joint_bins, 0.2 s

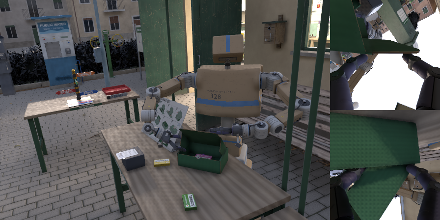R joints 84 35 -104 57 -53 63 -62, 435 -181 125, -22 84 -49, -98 -18 12, 72, tips 0 -42 146, 0 46 146. L joints 71 34 -87 86 -2 28 -54, 494 -5 258, 18 -98 -4, 82 12 56, 62, tips 0 39 146, 0 -39 147. Torso joints 443. Base. Camera 1660 246 800, -87 -38 -33, -37 92 -8

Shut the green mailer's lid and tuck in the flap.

128 128 128 128 128 128 128 148 128 128 128 128 128 128 136 124 131 121 106 126 162 126 128 128 128 128 128 128 128 128 128 128
